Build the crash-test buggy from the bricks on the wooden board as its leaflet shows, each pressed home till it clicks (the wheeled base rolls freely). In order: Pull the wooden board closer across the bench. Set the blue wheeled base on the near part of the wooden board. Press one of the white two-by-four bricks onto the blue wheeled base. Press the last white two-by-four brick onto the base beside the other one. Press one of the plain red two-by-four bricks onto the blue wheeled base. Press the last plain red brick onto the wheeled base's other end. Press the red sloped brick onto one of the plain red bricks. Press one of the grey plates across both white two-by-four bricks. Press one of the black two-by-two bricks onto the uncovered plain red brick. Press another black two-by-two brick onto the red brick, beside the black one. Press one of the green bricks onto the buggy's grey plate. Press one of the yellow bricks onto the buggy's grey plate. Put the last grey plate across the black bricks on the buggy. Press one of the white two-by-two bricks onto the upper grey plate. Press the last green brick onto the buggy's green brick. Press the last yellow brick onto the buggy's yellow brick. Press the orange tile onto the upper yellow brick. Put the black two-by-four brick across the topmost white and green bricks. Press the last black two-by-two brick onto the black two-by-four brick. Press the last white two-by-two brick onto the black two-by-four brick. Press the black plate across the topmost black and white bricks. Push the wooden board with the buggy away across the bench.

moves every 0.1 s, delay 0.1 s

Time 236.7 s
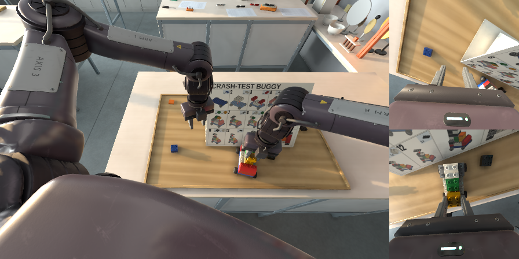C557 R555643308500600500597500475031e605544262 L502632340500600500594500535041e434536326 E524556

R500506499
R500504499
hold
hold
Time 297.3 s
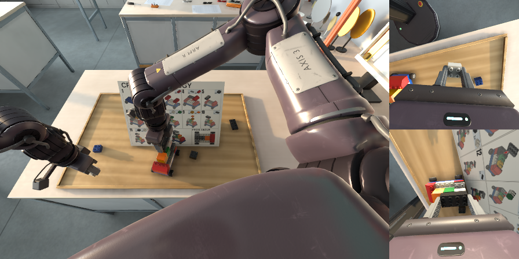C558 R469639319499600499523501597063e534533327 L406642292500600501405500533030e378537233 E475557

hold
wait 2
R502500500
R503500500
hold
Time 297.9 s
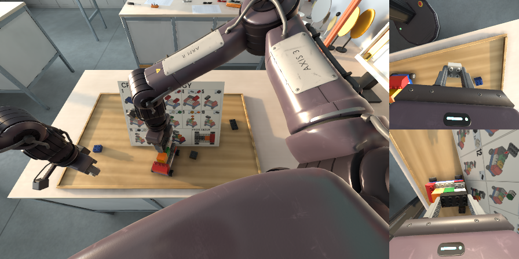C558 R469639319499600499523501597063e534533327 L406642292500600501405500533030e378537233 E475557

hold
hold
R503502500
R505505501
hold
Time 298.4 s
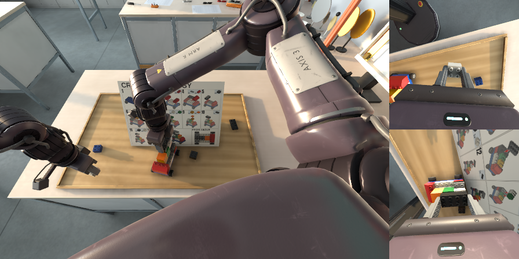C558 R470640320500600499523501597063e535534327 L406642292500600501405500533030e378537233 E475557

R503501500
hold
hold
hold
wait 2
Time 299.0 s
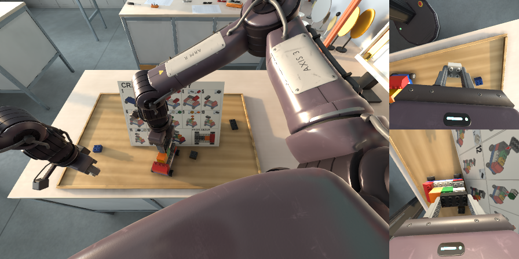C558 R470640320500600499523501597063e535534327 L406642292500600501405500533030e378537233 E475557

R500499499
hold
R500500498
R501501498
R501501499
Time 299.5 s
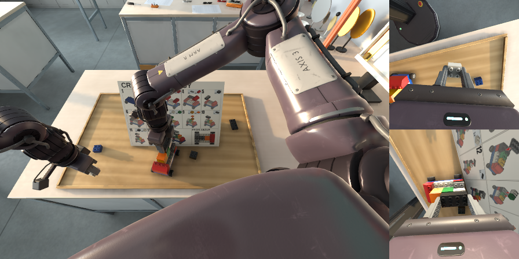C558 R470640320500600499523501597063e535534327 L406642292500600501405500533030e378537233 E475557

R501501499
R501501499
R501501499
R502504499
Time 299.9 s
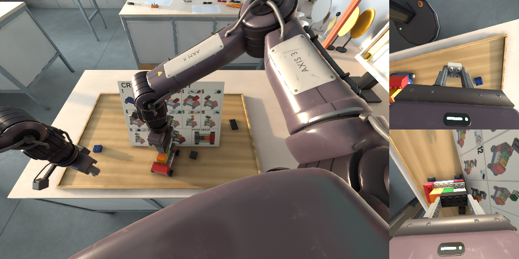C558 R470641319499600499523501597063e534535327 L406642292500600501405500533030e378537233 E475557

R502507499
R502513499
R502518500
R502517500
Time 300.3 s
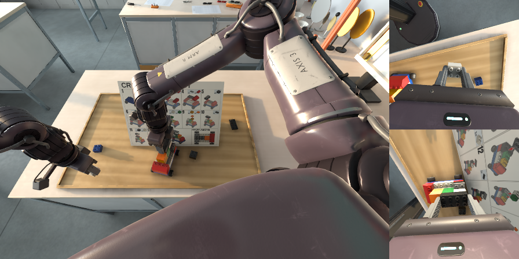C558 R469642320499600500523500597063e534536328 L406642293500600501405500532030e377537234 E475557

hold
hold
hold
hold
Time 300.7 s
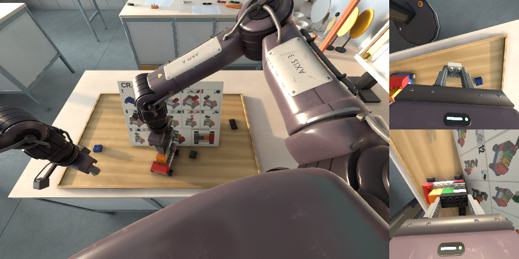C558 R469643321499600499523501597063e533537329 L406642293500600501405500532030e377537235 E475557

hold
R501507500
R501502500501500499511e496498499
R500500500e496497499
